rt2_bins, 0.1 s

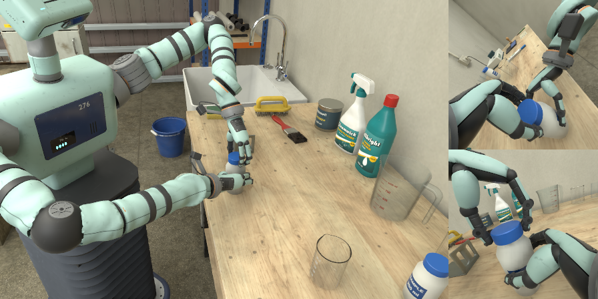R 451 244 54, -39 80 -46, 90 44 0, 50, tips 14 9 104, 18 71 105, 5 72 105. L 456 244 115, 0 1 -100, -90 44 1, 44, tips 14 -6 105, 18 -63 106, 3 -62 106. Camera 817 -381 620, -45 70 -55, 83 56 2

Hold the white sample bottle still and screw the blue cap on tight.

0 128 128 128 128 128 128 142 128 128 128 128 128 128 128 128 128 128 129 128 128 128 162 88 128 130 128 129 124 128 128 123 128
